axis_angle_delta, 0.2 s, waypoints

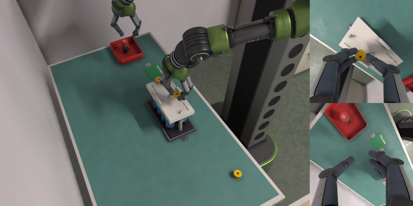R 367 -287 901, 0 0 -100, -85 53 0, 34, tips 0 -26 145, 12 25 147, -12 25 147. L 335 69 862, -2 3 -100, 58 -82 -4, 16, tips 0 17 145, 12 -17 146, -12 -16 146. Base. Camera 635 618 1557, -24 -60 -76, -90 43 -6

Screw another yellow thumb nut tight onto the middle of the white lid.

right position: 0.0 0.0 0.0; gripper: 3.4; thumb: 0.0 0.0 0.0; index: 0.0 0.0 0.0; middle: 0.0 0.0 0.0
left position: 1.2 -3.6 -0.3; rotation: -0.10 -0.12 0.99 13.2; gripper: 0.2; thumb: 0.0 -1.0 -0.4; index: 0.0 0.9 -0.3; middle: 0.0 0.9 -0.3
base: 0.0 0.0 0.0
